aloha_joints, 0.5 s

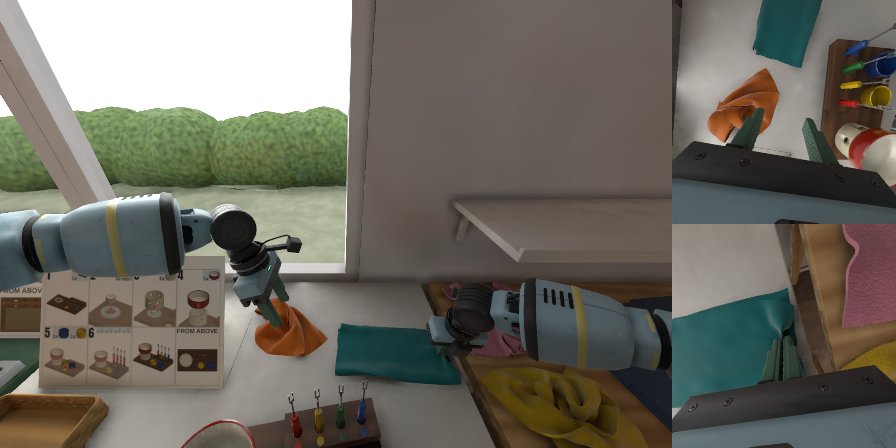R joints 108 48 -107 97 72 -63 60, 542 -272 22, 20 0 -98, -8 -100 -1, 2. L joints 129 35 -108 95 112 -66 -37, 527 120 190, -1 -29 -96, -100 1 1, 55. Torso joints 430. Base. Head 0 29. Camera 192 0 577, 88 0 -48, 0 -100 0
[2.253, 0.605, -1.893, 1.653, 1.955, -1.153, -0.641, 0.50, 1.879, 0.830, -1.862, 1.700, 1.258, -1.093, 1.056, 0.02, 0.430, 0.000, 0.000, 0.000, 0.000, 0.498]

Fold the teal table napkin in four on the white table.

[2.253, 0.605, -1.893, 1.653, 1.955, -1.152, -0.640, 0.50, 1.881, 0.842, -1.860, 1.701, 1.261, -1.093, 1.044, 0.33, 0.430, 0.000, 0.000, 0.000, -0.002, 0.500]
